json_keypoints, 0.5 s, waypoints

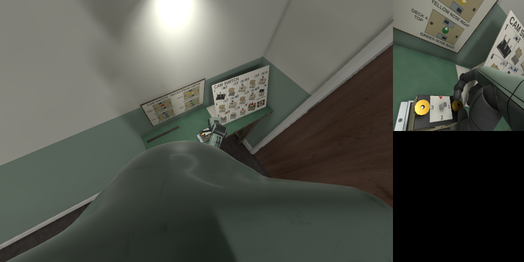R 523 -229 74, 3 -1 -100, 95 -31 3, 2, tips 10 41 129, 34 70 132, 8 54 84, -13 50 75. Camera 91 -14 965, 44 -10 -89, -22 -98 0
{"arm": {"points": [519.9, -227.8, 193.6, 513.2, -226.0, 73.3, 533.7, -232.5, 74.0], "thumb": [10.3, 41.1, 128.8], "index": [34.0, 69.9, 132.1], "middle": [8.4, 53.6, 84.4], "ring": [-13.5, 49.6, 75.0]}}

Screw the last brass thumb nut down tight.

{"arm": {"points": [519.6, -227.8, 192.0, 513.2, -226.3, 71.8, 532.3, -232.3, 72.3], "thumb": [23.1, 45.3, 124.7], "index": [26.3, 65.2, 128.1], "middle": [8.4, 53.6, 84.1], "ring": [-13.5, 49.6, 74.2]}}
